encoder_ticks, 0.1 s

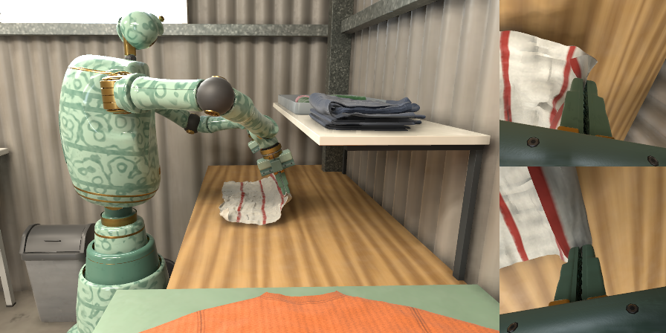R joints 102 43 -115 100 -133 71 -33, 559 -245 874, 34 -7 -94, 92 -17 34, 2. L joints 58 33 -53 90 64 -85 -31, 631 196 875, 53 -10 -84, 83 -15 54, 2. Torso joints 304. Base. Camera 225 -1365 1229, 18 96 -23, 98 -19 0
3204,2540,737,3186,535,2861,1669,2,2709,2425,1440,3067,2775,1076,1691,2,304,0,0,2048

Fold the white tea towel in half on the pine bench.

3171,2524,739,3140,511,2824,1680,5,2695,2402,1437,3013,2707,1162,1650,0,304,0,0,2048
